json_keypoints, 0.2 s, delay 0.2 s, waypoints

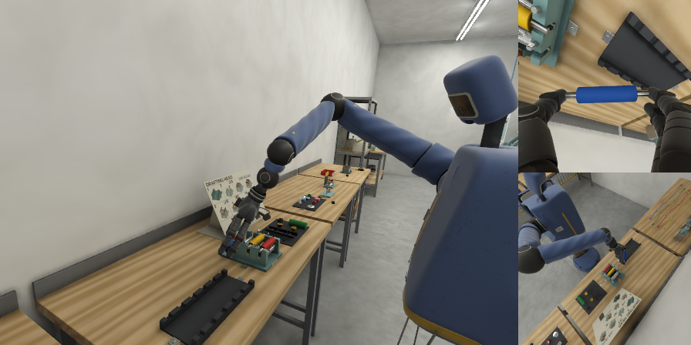R 713 272 1016, 36 32 -88, -63 78 2, 135, tips 0 -76 177, 15 80 177, -15 83 178. Base. Camera 125 909 1455, 58 -79 -21, -80 -60 5
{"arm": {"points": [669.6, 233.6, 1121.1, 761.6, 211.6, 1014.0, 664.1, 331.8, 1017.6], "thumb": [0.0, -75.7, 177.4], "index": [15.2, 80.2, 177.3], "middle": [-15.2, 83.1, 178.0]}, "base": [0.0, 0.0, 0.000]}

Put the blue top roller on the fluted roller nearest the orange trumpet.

{"arm": {"points": [684.9, 142.5, 1112.4, 770.1, 96.7, 1012.7, 730.4, 231.0, 1015.5], "thumb": [0.0, -62.4, 179.0], "index": [15.2, 60.4, 180.2], "middle": [-15.2, 83.0, 178.0]}, "base": [-0.2, 0.5, 0.000]}
